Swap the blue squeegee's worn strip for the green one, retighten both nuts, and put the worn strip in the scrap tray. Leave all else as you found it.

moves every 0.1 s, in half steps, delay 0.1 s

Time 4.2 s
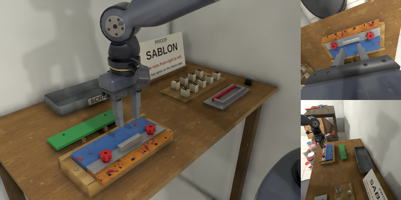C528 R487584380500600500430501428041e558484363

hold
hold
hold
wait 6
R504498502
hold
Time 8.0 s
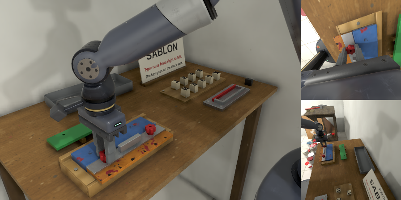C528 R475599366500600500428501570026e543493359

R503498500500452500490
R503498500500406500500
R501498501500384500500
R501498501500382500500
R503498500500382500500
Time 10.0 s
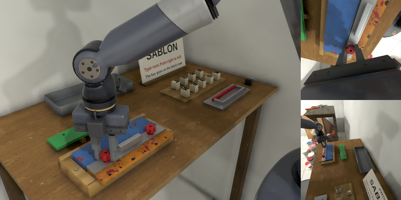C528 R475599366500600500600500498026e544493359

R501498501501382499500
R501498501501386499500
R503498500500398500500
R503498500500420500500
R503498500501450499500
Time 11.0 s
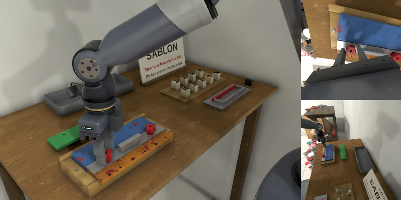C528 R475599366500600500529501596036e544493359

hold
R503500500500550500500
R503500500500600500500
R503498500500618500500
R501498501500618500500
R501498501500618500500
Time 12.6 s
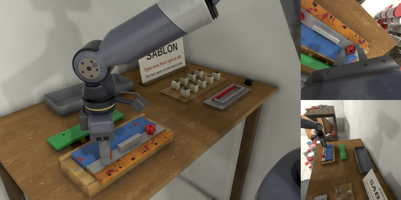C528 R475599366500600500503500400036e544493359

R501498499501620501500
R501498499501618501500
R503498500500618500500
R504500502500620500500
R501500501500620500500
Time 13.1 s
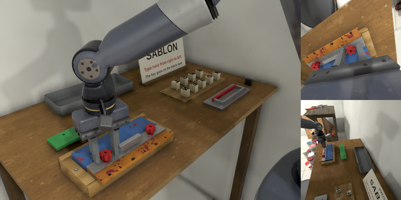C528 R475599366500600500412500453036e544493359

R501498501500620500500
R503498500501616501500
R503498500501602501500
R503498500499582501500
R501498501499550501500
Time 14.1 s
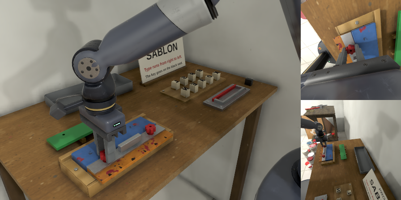C528 R475599366500600500432500574027e544493359

R503500500500450500500
R503500500500406500490
R503500500500384500500
R503500500500382500500
R503500500500380500500
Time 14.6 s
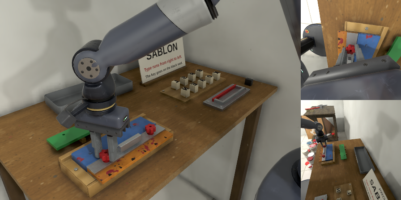C528 R475599366500600500403500525026e544493359

R503500500500380500500
R503500500500378500500
R503500500500380500500
R503500500500380500500
R503500500500380500500
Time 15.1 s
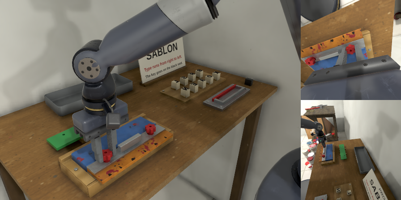C528 R475599366500600500435500424026e544493359

R503500500500380500500
R503500500500380500500
R503500500501380499500
R503500500501378499500
R503500500501380499500
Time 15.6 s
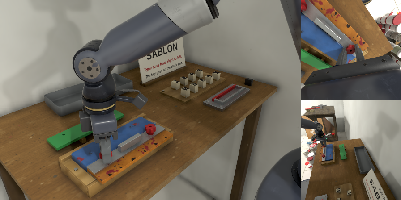C528 R475599366500600500540500409026e544493359

R503500500501380499500
R503500500501382499500
R503500500500380500500
R501500501500380500500
R501500501501380499500
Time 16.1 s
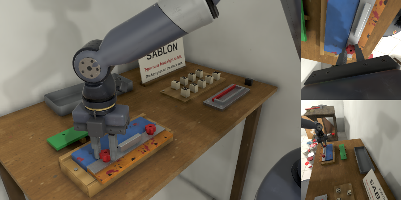C528 R475599366500600500600500496026e544492359

R501500501501382499500
R501500501501384499500
R501500501501398499500
R501500501501420499500
R501500501501450499500
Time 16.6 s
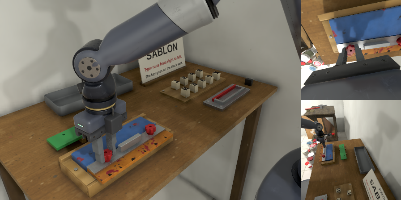C528 R475599366500600500553501585026e544493359

R501500501500476500510
R501500501500490500500
hold
hold
hold
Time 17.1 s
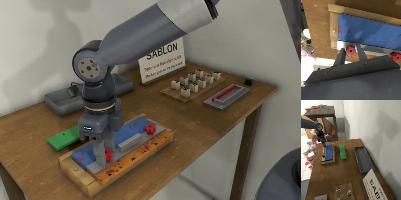C528 R475599366500600499530501595036e544493359

R503498500
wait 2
R503498500500550500500
R503498500500598500500
R503498500500618500500
R501498501501620501500
R501498501501620501500
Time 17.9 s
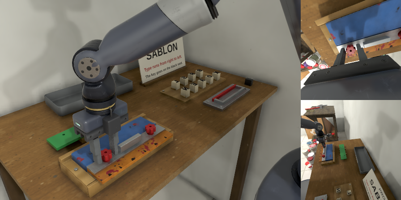C528 R475599366500600499577500563036e544493359

R503498500500620500500
R503498500500620500500
R503500500500620500500
R503500500500618500500
R503498500500618500500
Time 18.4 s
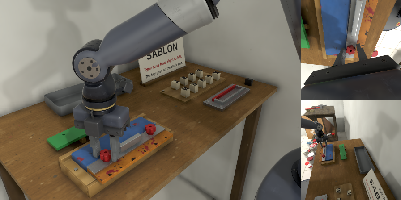C528 R475599366500600500591500458036e544493359

R501498501500620500500
R501498501501620501500
R503498500501618501500
R501498499500618500500
R503500500499620501500
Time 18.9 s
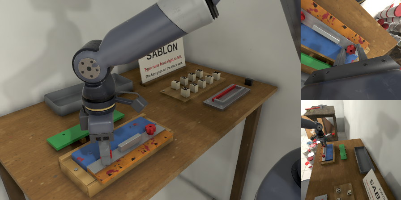C528 R475599366500600501503501400036e544492359

R503500500499620501500
R503498500500618500500
R501498501500618500500
R501498501501620501500
R503498500501622501500
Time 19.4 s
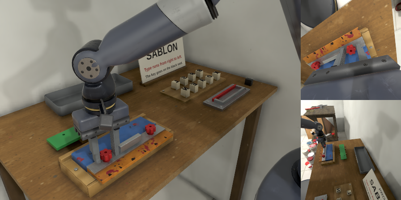C528 R475599366500600500412500453036e544493359

R501498499500620500500
R503498500500616500500
R503498500500602500500
R503498500501578501500
R501500501501550501500
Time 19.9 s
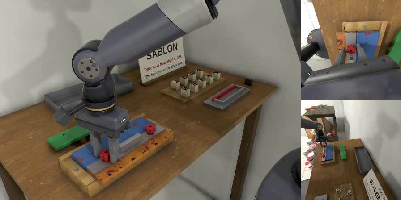C528 R476599366501600500416501555036e544493359

R503500500499524501483
R503498500499508501500
R501498501500502500500
hold
R503498500500492500500
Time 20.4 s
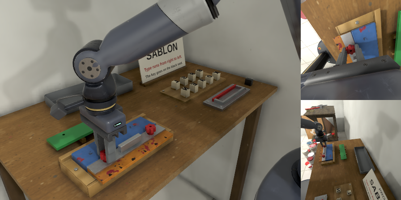C528 R476599366500600500432500573026e544493359

R503498500500454500500
R503498500500414500490
R503498500500394500500
R503498500500388500500
R503498500500390500500
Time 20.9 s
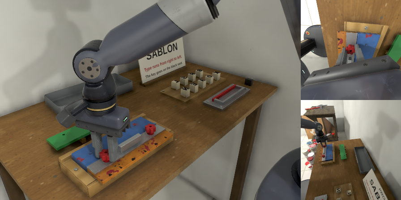C528 R475599366500600500404500529026e544492359

R503498500500390500500
R503498500501392499500
R503498500501388499500
R503498500501388499500
R503498500501390499500
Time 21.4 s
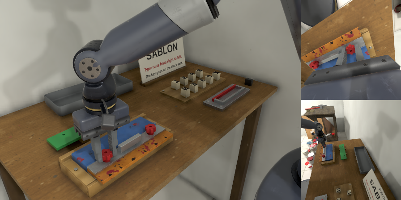C528 R475599366499600500426499433026e544492359

R503498500501390499500
R503498500501388499500
R503498500501388499500
R504498502501390499500
R504498502501388499500
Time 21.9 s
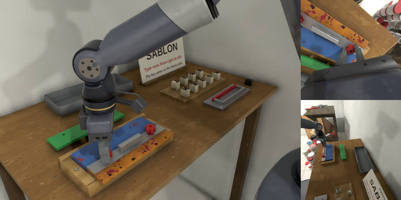C528 R475599366500600500519500402026e544492359

R504498502500388500500
R504498502500390500500
R503498500500390500500
R501498501500390500500
R501498501500390500500
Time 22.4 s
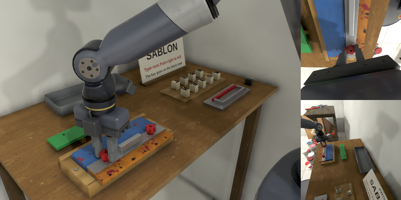C528 R475599366500600500594500466026e544492359

R501498501500390500500
R501498501500390500500
R501498501500390500500
R501498501500392500500
R501498501500406500500
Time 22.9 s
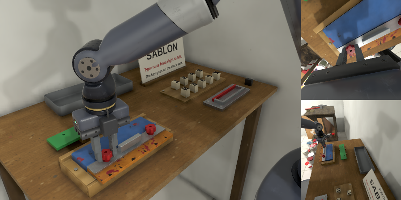C528 R475599366500600500578500563026e544493359

R503498500500428500500
R503498500500454500500
R503498500500478500510
R503498500500492500500
hold
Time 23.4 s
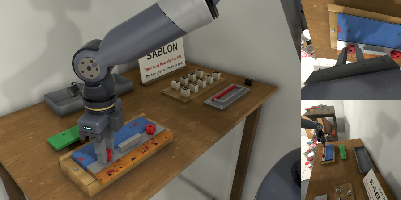C528 R475599366500600500530500595031e544492359

hold
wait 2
R501498501500548500500
R501498501500598500500
R503498500501618501500
R503500500501620501500
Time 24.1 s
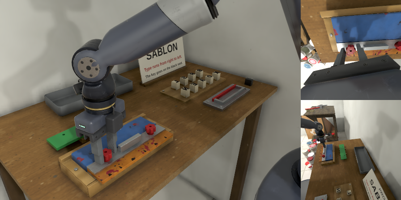C528 R475598366500600500560500580036e544493359

R503498500500622500500
R501498501499620501500
R501498501501620501500
R503498500500620500500
R501498499500620500500
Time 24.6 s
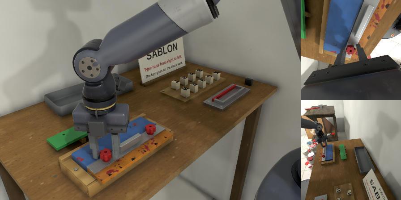C528 R475598366500600500598500480036e544492359

R503500500500620500500
R503500500500620500500
R503498500500620500500
R501498501501620501500
R501498501501618501500
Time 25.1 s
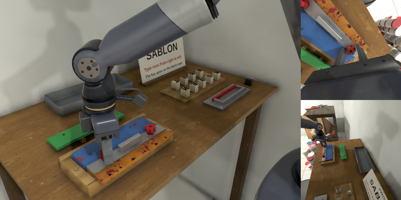C528 R476599366500600500525500403036e544493359

R503498500500622500500
R503498500499620501500
R503500500501620501500
R503498500500620500500
R500498500500620500500
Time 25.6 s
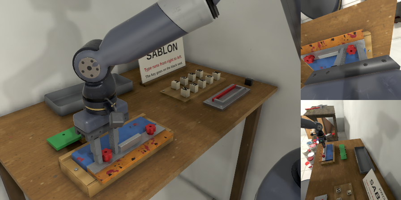C528 R476599366500600500424500434036e544492359

R501498501501618501500
R503500500501620501500
R503498500499616501500
R503498500499602501500
R503498500500580500500
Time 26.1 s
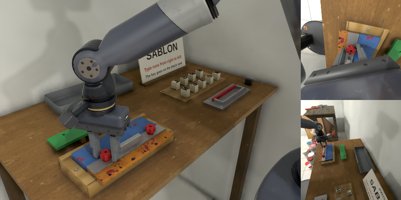C528 R475599366500600500408500539036e544493359

R501498499500552500500
R500498500500524500483
hold
R503500500501502501500
hold
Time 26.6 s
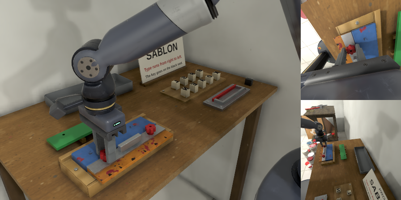C528 R475598366500600500432501573027e544493359

R503500500500492500500
R503500500500454500500
R503500500500414500500
R503500500500394500490
R503500500500388500500
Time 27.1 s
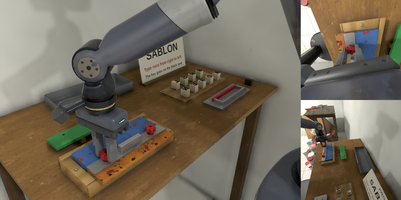C528 R475598366500600500412500548026e544493359

R501500501500390500500
R501500501500390500500
R501500501500388500500
R501500501500388500500
R501500501500390500500
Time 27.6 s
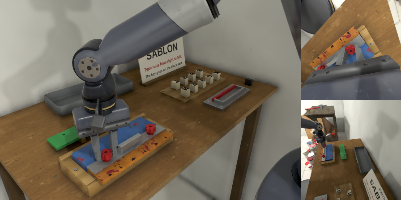C528 R475598366500600500414500449026e544492359

R501500501500390500500
R501500501500388500500
R501500501500390500500
R501500501500390500500
R501500501501388499500
